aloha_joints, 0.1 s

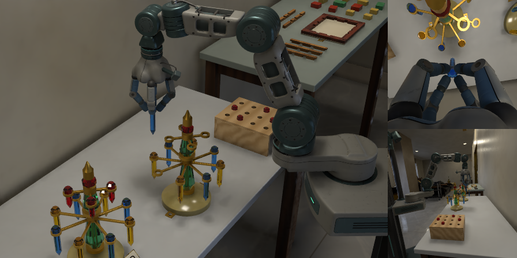R joints -2 23 19 82 1 78 -20, 609 -144 286, 1 -1 -100, 100 -3 1, 18, tips 0 -19 157, 19 0 157, 0 18 157, -18 0 157. Torso joints 580. Base. Camera 561 1346 1142, -4 -85 -53, -100 4 2
[-0.031, 0.398, 0.337, 1.426, 0.018, 1.370, -0.352, 0.11, 0.000, -0.019, 0.157, 0.019, 0.000, 0.157, 0.000, 0.018, 0.157, -0.018, 0.000, 0.157, 0.580, 0.000, 0.000, 0.000]

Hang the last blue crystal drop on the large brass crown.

[-0.100, 0.380, 0.279, 1.528, -0.019, 1.328, -0.351, 0.02, 0.000, -0.014, 0.155, 0.011, 0.000, 0.153, 0.000, 0.010, 0.153, -0.010, 0.000, 0.153, 0.580, 0.000, 0.000, 0.000]
